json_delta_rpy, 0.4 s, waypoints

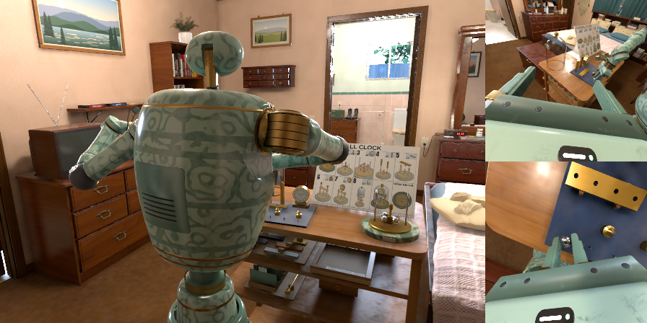R 399 62 45, 20 20 -96, 71 -70 0, 21. L 277 455 331, 77 -59 -26, -63 -77 -11, 110. Base. Camera -656 -623 537, 79 57 -23, 58 -82 -2

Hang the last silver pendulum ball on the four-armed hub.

{"right": {"position": {"x": 80.7, "y": -120.5, "z": 67.6}, "rotation": {"roll": -0.2, "pitch": 0.0, "yaw": -19.4}, "grip": 0.00}, "left": {"position": {"x": -0.2, "y": -0.6, "z": 0.3}}, "base": {"forward": 0.0, "left": 0.1, "turn_left": 0.0}}
